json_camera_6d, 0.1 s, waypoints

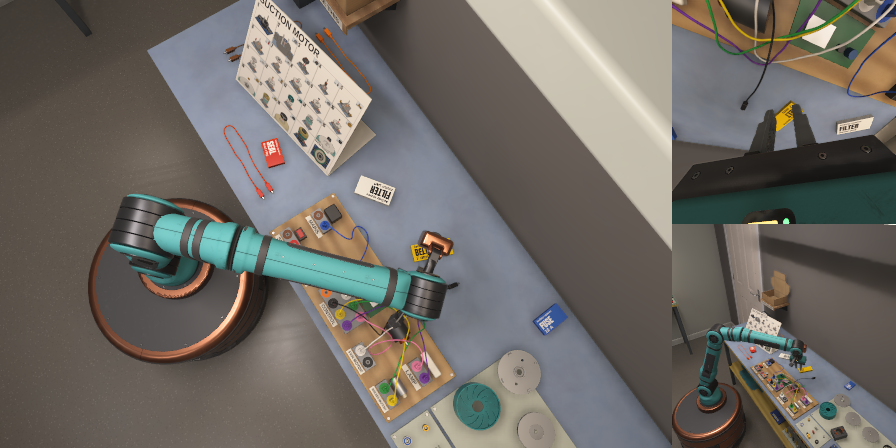R 192 144 1125, 10 2 99, -91 -39 10, 24. Base. Camera 1268, -1 -23 -97
{"arm": {"position": [0.192, 0.144, 1.125], "rotation": [-0.391, 0.920, 0.023, -0.915, -0.391, 0.103], "gripper": 0.024}, "base": [0.000, 0.000, 0.000]}

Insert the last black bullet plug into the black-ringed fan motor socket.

{"arm": {"position": [0.290, 0.149, 1.158], "rotation": [-0.705, 0.543, 0.455, -0.511, -0.835, 0.205], "gripper": 0.024}, "base": [0.001, 0.001, 0.000]}
